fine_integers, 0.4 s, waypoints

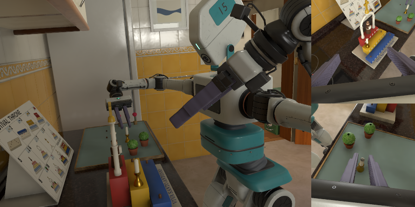R 448 -253 91, -5 76 -64, 100 6 0, 27. L 411 437 310, 50 -59 -64, -76 -64 0, 128. Base. Camera 630 914 450, -27 -94 -22, -95 30 -8
44835,-25330,9074,-16394,-17501,-7631,2686,41080,43719,31027,23237,-10805,10878,12800,0,0,0

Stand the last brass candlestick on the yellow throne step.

44710,-24400,6645,-16400,-17511,-7649,2596,41033,43672,31016,23236,-10805,10880,12800,33,2,1
